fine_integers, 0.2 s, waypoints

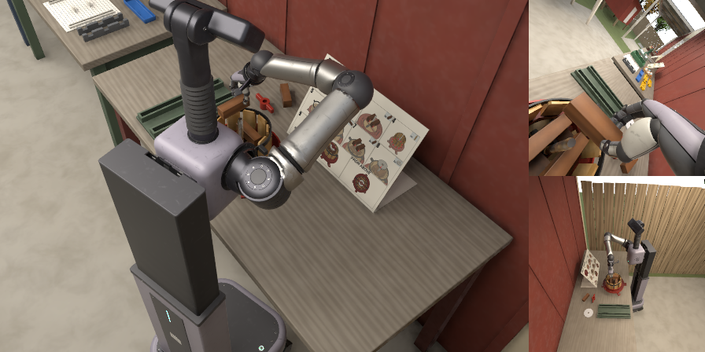R 365 167 242, 0 -1 -100, 25 97 -1, 24, tips 12 20 104, 20 56 105, 5 57 105, -8 36 47. Base. Camera -487 -600 1245, 50 40 -77, 62 -78 0
36531,16680,24218,3997,31147,-124,2443,1155,1957,10415,1964,5641,10532,492,5679,10504,-817,3609,4709,0,0,0

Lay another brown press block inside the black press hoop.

36456,16636,19576,3969,31149,-91,999,1345,4157,9720,1801,4484,10238,459,4600,10103,-816,3617,4711,0,10,1
